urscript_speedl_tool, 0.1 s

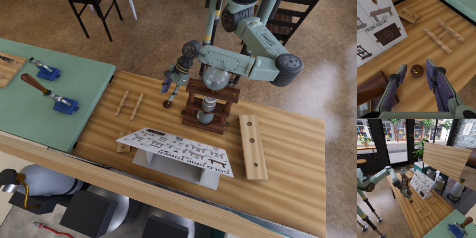R -79 731 445, -47 81 -34, -58 1 82, 46. Base. Camera 843, -3 92 39, 100 3 0

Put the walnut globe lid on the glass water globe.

speedl(in_tool([-0.032, -0.003, 0.073, 0.00, 0.00, 0.00]), a=5)
rq_move(158)
set_base([0.000, 0.000, 0.00])
